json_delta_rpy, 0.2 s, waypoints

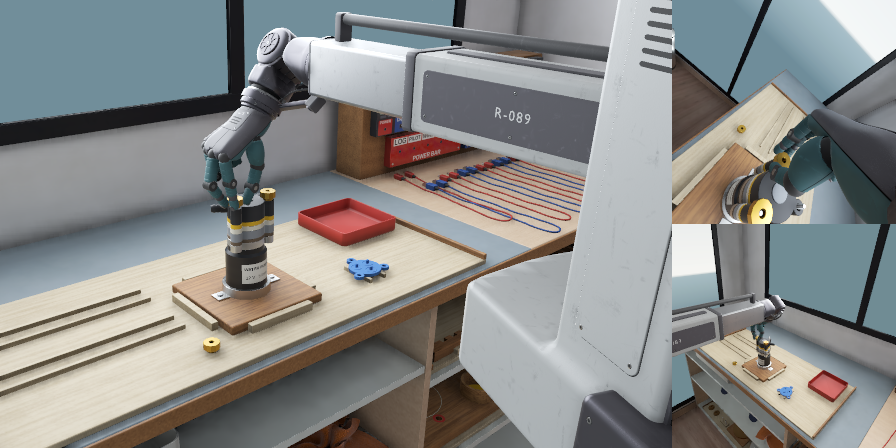R 590 342 199, 1 -1 -100, -43 90 -2, 14, tips 18 33 121, 24 59 122, 6 65 122, -8 29 64, -17 31 56. Base. Camera -399 533 572, 87 -31 -38, -32 -95 3

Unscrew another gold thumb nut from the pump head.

{"arm": {"position": {"x": 4.7, "y": 1.8, "z": 0.7}, "rotation": {"roll": 0.2, "pitch": 1.0, "yaw": 31.5}, "grip": 0.00, "thumb": {"thumb_x": -7.5, "thumb_y": 10.7, "thumb_z": -4.0}, "index": {"index_x": -1.0, "index_y": -2.6, "index_z": -0.8}, "middle": {"middle_x": -0.4, "middle_y": -3.7, "middle_z": -1.5}, "ring": {"ring_x": -0.2, "ring_y": 0.1, "ring_z": -0.9}, "little": {"little_x": 0.8, "little_y": -0.9, "little_z": 1.5}}, "base": {"forward": 0.1, "left": -0.2, "turn_left": 0.0}}
